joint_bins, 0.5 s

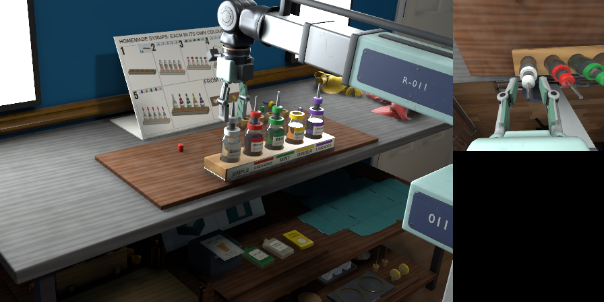R joints 87 94 92 92 0 -94 5, 87 -641 166, 0 0 -100, -100 3 0, 41. Torso joints 655. Base. Camera 900 277 588, -60 -69 -39, -77 64 5

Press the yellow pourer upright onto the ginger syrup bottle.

139 147 138 138 128 115 117 100 128 128 128 128
